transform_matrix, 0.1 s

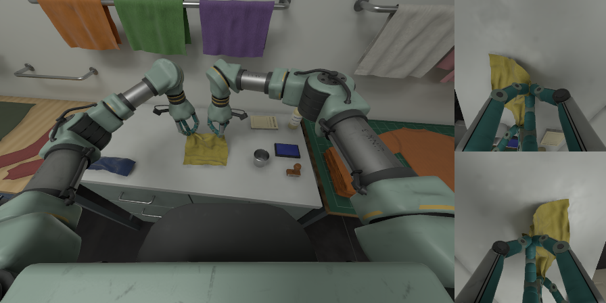R 561 33 516, 1 6 -100, -68 73 4, 0, tips 0 -5 147, 7 7 147, -5 3 142. L 572 162 516, -1 -8 -100, 80 60 -6, 2, tips 0 7 146, 8 -6 147, -9 -6 145. Base. Head 0 52. Camera 103 1 974, 62 0 -79, 0 -100 0
right matrix: -0.734 -0.679 0.009 0.561 -0.677 0.733 0.065 0.033 -0.051 0.041 -0.998 0.516; gripper: 0.000; thumb: 0.000 -0.005 0.147; index: 0.007 0.007 0.147; middle: -0.005 0.003 0.142
left matrix: -0.604 0.797 -0.012 0.572 0.795 0.602 -0.077 0.162 -0.054 -0.056 -0.997 0.516; gripper: 0.002; thumb: 0.000 0.007 0.146; index: 0.008 -0.006 0.147; middle: -0.009 -0.006 0.145
base: 0.000 0.000 0.000
head: -0.002 0.902

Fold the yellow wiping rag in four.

right matrix: -0.736 -0.677 0.008 0.567 -0.675 0.735 0.067 0.032 -0.051 0.044 -0.998 0.554; gripper: 0.006; thumb: 0.000 0.010 0.137; index: -0.015 -0.008 0.131; middle: 0.004 -0.003 0.136
left matrix: -0.598 0.802 -0.013 0.579 0.800 0.595 -0.081 0.162 -0.057 -0.059 -0.997 0.554; gripper: 0.007; thumb: 0.000 -0.009 0.137; index: -0.013 0.008 0.132; middle: 0.009 0.005 0.134
